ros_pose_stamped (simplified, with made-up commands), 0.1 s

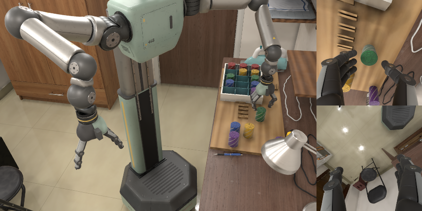R 420 -524 1187, 0 0 -100, 0 100 0, 126, tips 0 -75 145, 23 74 147, 0 74 147, -23 74 147. L 449 413 877, 1 0 -100, 69 72 1, 60, tips 0 39 145, 23 -38 147, 0 -38 147, -23 -38 147. Base. Camera 1081 -758 1880, -63 47 -61, 64 76 -7
right_pose: {position: {x: 0.4199, y: -0.5238, z: 1.1873}, orientation: {x: 0.000, y: -1.000, z: -0.001, w: 0.001}}
right_gripper: {position: 0.1261}
right_thumb: {thumb_x: 0.0000, thumb_y: -0.0753, thumb_z: 0.1451}
right_index: {index_x: 0.0230, index_y: 0.0736, index_z: 0.1467}
right_middle: {middle_x: 0.0000, middle_y: 0.0736, middle_z: 0.1467}
right_ring: {ring_x: -0.0230, ring_y: 0.0736, ring_z: 0.1467}
left_pose: {position: {x: 0.4493, y: 0.4132, z: 0.8765}, orientation: {x: 0.375, y: 0.927, z: 0.003, w: 0.003}}
left_gripper: {position: 0.0601}
left_thumb: {thumb_x: 0.0000, thumb_y: 0.0394, thumb_z: 0.1449}
left_index: {index_x: 0.0230, index_y: -0.0379, index_z: 0.1470}
left_middle: {middle_x: 0.0000, middle_y: -0.0384, middle_z: 0.1468}
left_ring: {ring_x: -0.0230, ring_y: -0.0385, ring_z: 0.1467}
base: {forward: 0.0000, left: 0.0000, turn_left: 0.000}

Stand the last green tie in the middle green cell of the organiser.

right_pose: {position: {x: 0.4201, y: -0.5238, z: 1.1872}, orientation: {x: 0.000, y: -1.000, z: 0.000, w: 0.001}}
left_pose: {position: {x: 0.4488, y: 0.4132, z: 0.8689}, orientation: {x: 0.375, y: 0.927, z: 0.003, w: 0.003}}
left_gripper: {position: 0.0596}
left_thumb: {thumb_x: 0.0000, thumb_y: 0.0389, thumb_z: 0.1449}
left_index: {index_x: 0.0230, index_y: -0.0375, index_z: 0.1470}
left_middle: {middle_x: 0.0000, middle_y: -0.0383, middle_z: 0.1468}
left_ring: {ring_x: -0.0230, ring_y: -0.0375, ring_z: 0.1467}
base: {forward: 0.0000, left: -0.0001, turn_left: 0.000}
